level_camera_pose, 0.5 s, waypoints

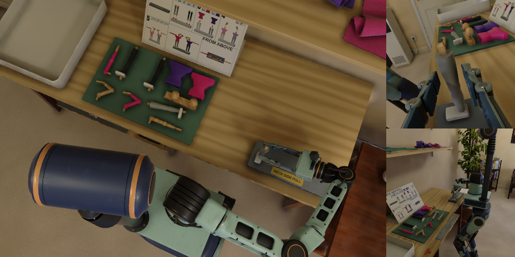R 277 1357 287, -88 26 39, 40 -1 92, 40. Base. Camera 1481, 0 96 27, 100 0 0
R569839322412526539540499592040 B500500500

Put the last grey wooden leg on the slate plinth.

R581835322414532539541500591040
